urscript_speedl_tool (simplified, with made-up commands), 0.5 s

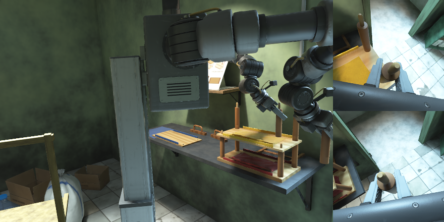R 525 265 765, 68 71 21, 29 0 -96, 25. L 510 264 1059, 70 71 -9, -12 0 -99, 25. Base. Camera 1368, -1 19 98, 100 6 0

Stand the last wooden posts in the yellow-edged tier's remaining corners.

right: speedl(in_tool([0.000, 0.000, 0.000, 0.00, 0.00, 0.00]), a=5)
right: rq_move(255)
left: speedl(in_tool([0.000, 0.000, 0.000, 0.00, 0.00, 0.00]), a=5)
left: rq_move(255)
set_base([0.000, 0.000, 0.558])
